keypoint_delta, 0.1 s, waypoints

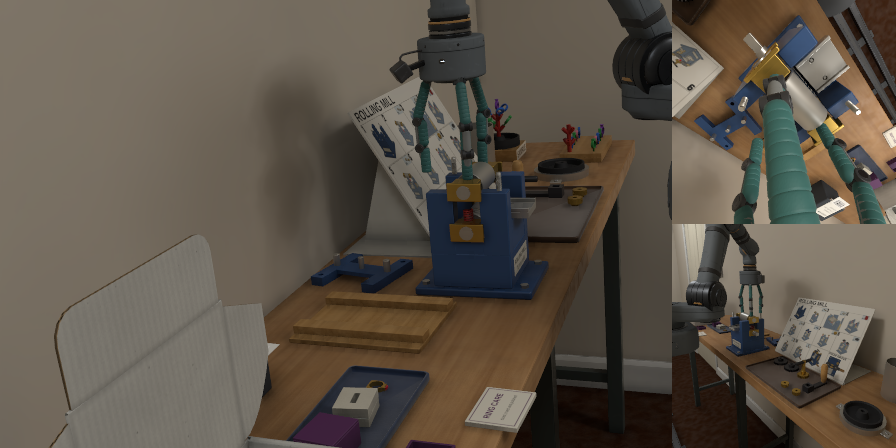R 155 318 1334, -1 100 0, 92 1 -40, 89. Base. Camera 511, -3 28 96, 99 12 0

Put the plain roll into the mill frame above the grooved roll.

R500504499540501487468499517 B500500500
